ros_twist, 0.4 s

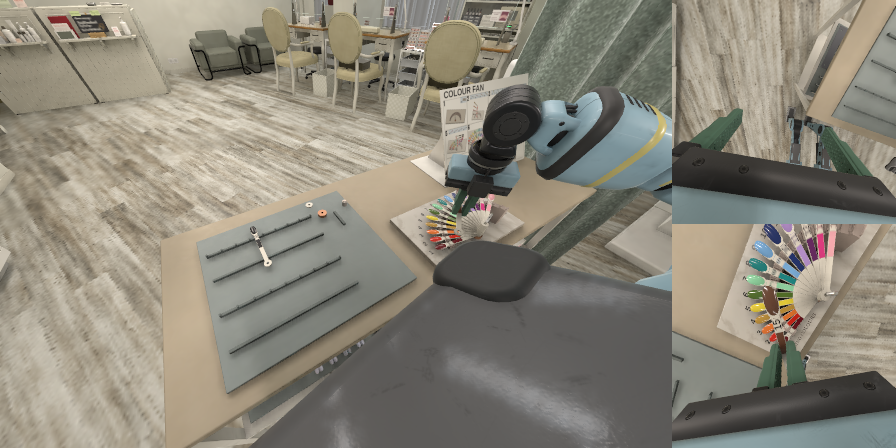R 321 -496 137, 2 -8 -100, -84 -54 3, 9. L 422 287 300, 0 0 -100, 0 -100 0, 110. Base. Head -37 47. Camera 198 -48 483, 54 -41 -73, -61 -79 0

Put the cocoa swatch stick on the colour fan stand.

right_twist: {linear: {x: -0.071, y: -0.228, z: -0.005}, angular: {x: -0.05, y: -0.04, z: -0.59}}
right_gripper: {position: 0.000}
left_twist: {linear: {x: 0.000, y: 0.000, z: 0.000}, angular: {x: 0.00, y: 0.00, z: 0.00}}
left_gripper: {position: 0.110}
cmd_vel: {linear: {x: 0.000, y: 0.000}, angular: {z: 0.000}}
head: {pan: 0.00, tilt: 0.00}
